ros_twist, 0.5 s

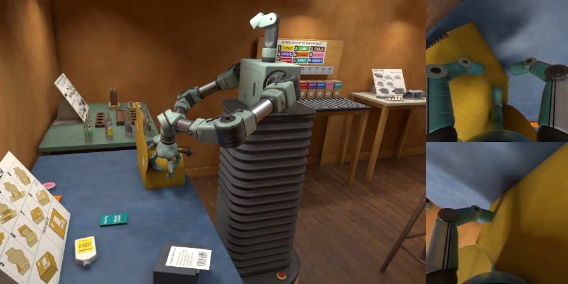R 565 -135 33, 66 5 -75, -7 100 0, 6, tips 0 -14 131, 5 7 131, -6 7 130. L 509 134 87, 1 -17 -98, -6 98 -17, 44, tips 0 30 133, 26 -14 133, -26 -15 133. Base. Camera 692 1284 660, -29 -89 -35, -95 30 5

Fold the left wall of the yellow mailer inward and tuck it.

right_twist: {linear: {x: 0.000, y: 0.001, z: 0.001}, angular: {x: 0.00, y: 0.00, z: 0.00}}
right_gripper: {position: 0.006}
right_thumb: {thumb_x: 0.002, thumb_y: -0.001, thumb_z: 0.004}
right_index: {index_x: -0.016, index_y: 0.013, index_z: -0.012}
right_middle: {middle_x: 0.000, middle_y: 0.000, middle_z: 0.000}
left_twist: {linear: {x: 0.003, y: -0.053, z: -0.022}, angular: {x: 0.10, y: 0.00, z: 0.00}}
left_gripper: {position: 0.045}
left_thumb: {thumb_x: 0.000, thumb_y: 0.000, thumb_z: 0.000}
left_index: {index_x: 0.003, index_y: 0.000, index_z: -0.002}
left_middle: {middle_x: -0.002, middle_y: 0.000, middle_z: 0.001}
cmd_vel: {linear: {x: 0.000, y: 0.000}, angular: {z: 0.000}}
